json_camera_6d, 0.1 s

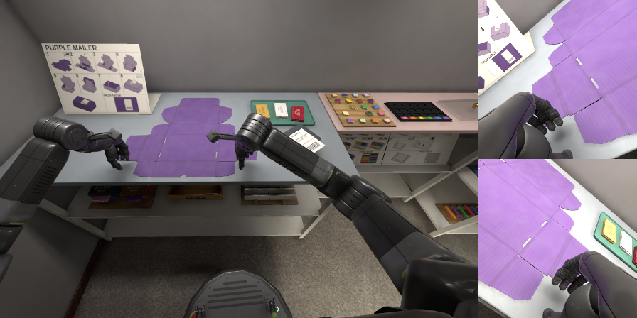R 5 7 641, -5 73 68, -7 -68 73, 35, tips 15 22 124, 21 72 125, 4 72 125, -12 73 122, -27 75 109. L -412 9 635, 0 73 68, 10 68 -73, 36, tips 15 -21 124, 21 -72 125, 4 -72 125, -12 -73 122, -28 -75 109. Base. Head -5 47. Camera 1339, 1 -63 -78
{"right": {"position": [0.005, 0.007, 0.641], "rotation": [-0.996, 0.009, -0.085, -0.068, -0.682, 0.729], "gripper": 0.035, "thumb": [0.015, 0.022, 0.124], "index": [0.021, 0.072, 0.125], "middle": [0.004, 0.072, 0.125], "ring": [-0.012, 0.073, 0.122], "little": [-0.027, 0.075, 0.109]}, "left": {"position": [-0.412, 0.009, 0.635], "rotation": [0.995, -0.070, 0.068, 0.098, 0.680, -0.727], "gripper": 0.036, "thumb": [0.015, -0.021, 0.124], "index": [0.021, -0.072, 0.125], "middle": [0.004, -0.072, 0.125], "ring": [-0.012, -0.073, 0.122], "little": [-0.028, -0.075, 0.109]}, "base": [0.000, 0.000, 0.000], "head": [-0.082, 0.813]}

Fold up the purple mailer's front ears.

{"right": {"position": [0.005, 0.015, 0.650], "rotation": [-0.996, 0.009, -0.084, -0.068, -0.682, 0.728], "gripper": 0.036, "thumb": [0.015, 0.021, 0.124], "index": [0.021, 0.072, 0.126], "middle": [0.004, 0.072, 0.125], "ring": [-0.012, 0.073, 0.122], "little": [-0.027, 0.075, 0.109]}, "left": {"position": [-0.412, 0.017, 0.644], "rotation": [0.995, -0.070, 0.069, 0.098, 0.681, -0.726], "gripper": 0.036, "thumb": [0.015, -0.021, 0.124], "index": [0.021, -0.072, 0.125], "middle": [0.003, -0.072, 0.125], "ring": [-0.012, -0.073, 0.122], "little": [-0.027, -0.075, 0.109]}, "base": [0.000, 0.000, 0.000], "head": [-0.082, 0.813]}
